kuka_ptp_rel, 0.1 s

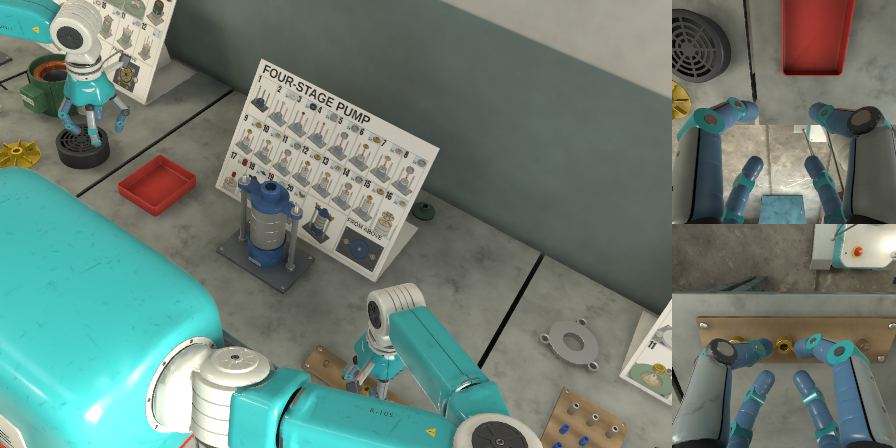R joints 69 99 -76 137 90 -71 9, 309 -368 52, 0 1 -100, 70 72 0, 30, tips 0 -22 123, 21 0 123, 0 21 123, -21 0 123. L joints 110 89 -90 127 -67 85 13, 355 306 199, 1 0 -100, 71 -70 1, 59, tips 0 36 123, 37 0 124, 0 -37 123, -36 0 123. Torso joints 364. Base. Camera -221 -504 1004, 61 29 -74, 55 -82 13

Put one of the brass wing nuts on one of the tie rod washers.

R: PTP_REL {A1 -0.95, A2 -0.70, A3 -0.49, A4 -0.29, A5 -1.41, A6 0.73, A7 0.42}
R: GRIP(27.9)
R: SET_thumb({thumb_x 0.0, thumb_y 2.6, thumb_z 0.5})
R: SET_index({index_x -2.2, index_y 0.0, index_z -0.1})
R: SET_middle({middle_x 0.0, middle_y -2.2, middle_z -0.1})
R: SET_ring({ring_x 2.2, ring_y 0.0, ring_z -0.1})
L: GRIP(59.2)
